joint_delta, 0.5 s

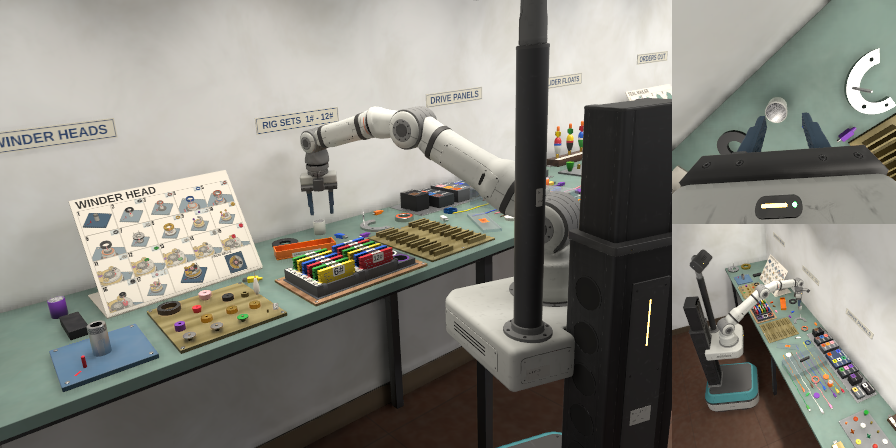R joints -29 56 47 -4 74 47, 713 338 72, 9 -3 -100, -30 -96 0, 51. Torso joints 383. Base. Camera -875 728 509, 93 -25 -28, -29 -95 -8

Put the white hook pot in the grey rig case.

R495536472499492506500
